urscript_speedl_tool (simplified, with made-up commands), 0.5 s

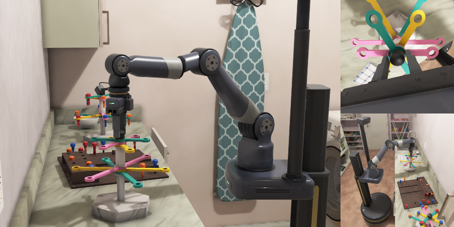R -166 359 1509, 0 100 -1, 29 0 96, 39. Base. Camera 633, 0 19 98, 100 0 0

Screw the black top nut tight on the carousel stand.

speedl(in_tool([0.000, -0.001, 0.000, 0.01, -0.01, -1.07]), a=5)
rq_move(165)
set_base([0.000, 0.000, 0.000])
